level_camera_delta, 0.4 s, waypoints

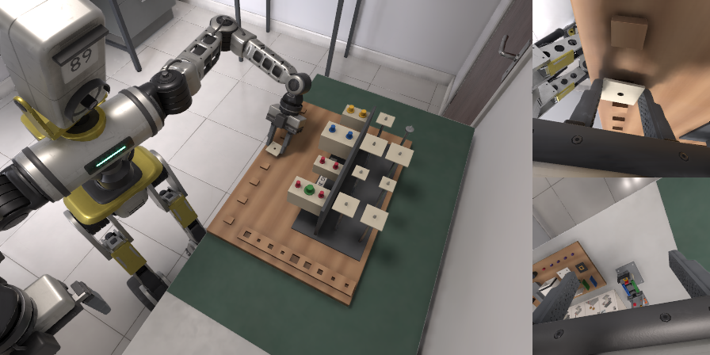R -278 507 66, 0 100 0, 67 0 74, 110. L 35 833 676, -29 87 -40, 80 0 -60, 44. Base. Camera 877, 0 83 55, 100 0 0

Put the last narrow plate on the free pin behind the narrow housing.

R500500500 L535424500500468500493 B500500500
